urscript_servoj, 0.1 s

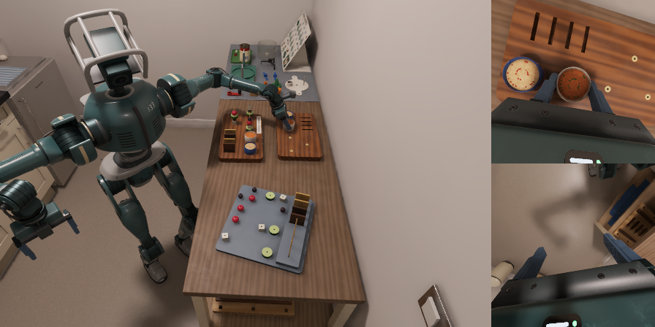R joints 146 87 -124 115 102 -109 29, 333 -417 233, 0 0 -100, 0 100 0, 110. L joints 119 119 -118 96 -118 62 28, 286 699 57, 36 35 -87, 69 -72 -1, 57. Torso joints 396. Base. Camera 1053 -351 1011, -52 50 -70, 69 72 0
servoj([2.5469, 1.5232, -2.1645, 2.0125, 1.7780, -1.8965, 0.5100]) # right
rq_move(0) # right
servoj([2.0802, 2.0829, -2.0644, 1.6806, -2.0548, 1.0896, 0.4834]) # left
rq_move(122) # left
set_torso([0.396])
set_base([0.000, 0.000, 0.0000])

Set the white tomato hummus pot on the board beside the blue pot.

servoj([2.5469, 1.5242, -2.1645, 2.0125, 1.7775, -1.8967, 0.5093]) # right
servoj([2.0773, 2.0820, -2.0852, 1.6753, -2.0599, 1.0653, 0.4905]) # left
rq_move(129) # left
set_base([0.000, 0.000, 0.0001])
